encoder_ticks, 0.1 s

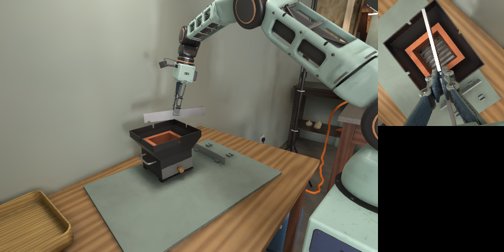R joints 0 51 -20 57 30 73 -85, 689 -54 263, 10 20 -97, 89 -46 -1, 6. Torso joints 423. Camera 20 502 528, 68 -64 -36, -69 -73 -2
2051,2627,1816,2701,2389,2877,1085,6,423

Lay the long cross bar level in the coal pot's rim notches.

2045,2649,1843,2664,2372,2897,1016,0,423
